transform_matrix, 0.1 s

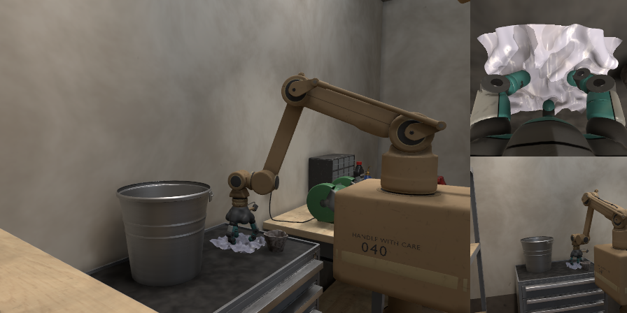R 165 -539 27, -1 0 -100, 49 87 0, 62, tips 0 -41 119, 36 21 119, -36 21 119. Camera 1140 210 445, -78 -62 -9, -62 78 0
matrix: -0.869 0.494 -0.006 0.165 0.495 0.869 0.000 -0.539 0.006 -0.003 -1.000 0.027; gripper: 0.062; thumb: 0.000 -0.041 0.119; index: 0.036 0.021 0.119; middle: -0.036 0.021 0.119

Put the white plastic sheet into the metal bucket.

matrix: -0.869 0.494 -0.006 0.164 0.494 0.869 0.001 -0.539 0.006 -0.003 -1.000 0.021; index: 0.036 0.020 0.119
